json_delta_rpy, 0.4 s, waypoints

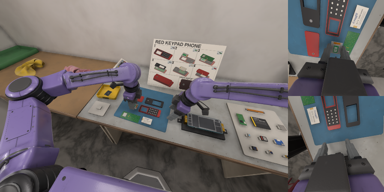R 439 -70 52, 5 34 -94, 99 -15 -1, 60. L 452 138 51, -1 0 -100, -99 12 1, 34. Base. Head 11 48. Camera 128 15 504, 65 13 -75, 19 -98 0

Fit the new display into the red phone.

{"right": {"position": {"x": -0.1, "y": 0.0, "z": 0.1}}, "left": {"position": {"x": 9.3, "y": -60.2, "z": -26.0}, "rotation": {"roll": -0.4, "pitch": -0.3, "yaw": -1.0}, "grip": 0.30}, "head": {"pan": -0.2, "tilt": -0.1}}
